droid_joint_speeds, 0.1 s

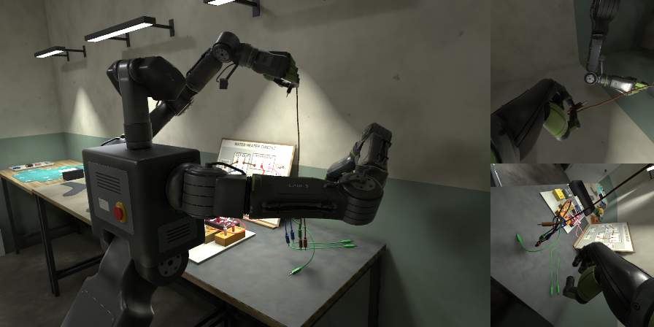R joints 81 50 -60 72 111 -89 -81, 545 -277 239, 26 4 -97, -18 98 0, 12, tips 17 28 107, 17 66 108, 6 44 74, -10 40 66, -21 39 59. L joints 124 2 -65 82 79 -67 -27, 431 -178 579, 85 -15 -50, 17 99 1, 1, tips 18 -34 107, 19 -54 109, 7 -45 63, -10 -43 56, -22 -42 51. Torso joints 406. Base. Camera -388 -733 564, 72 66 -21, 67 -74 -4

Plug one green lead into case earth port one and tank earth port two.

[0.00, 0.01, 0.00, 0.02, 0.00, 0.00, 0.00, 0.87, 0.000, 0.000, 0.000, 0.000, 0.000, 0.000, 0.000, 0.000, 0.000, 0.000, 0.000, 0.000, 0.000, 0.000, 0.000, 0.23, -0.12, 0.10, -0.45, 0.27, -0.08, -0.30, 1.00, 0.000, 0.000, 0.000, 0.000, 0.000, 0.000, 0.000, 0.000, 0.000, 0.000, 0.000, 0.000, 0.000, 0.000, 0.000, -0.001, 0.000, 0.000, 0.00]
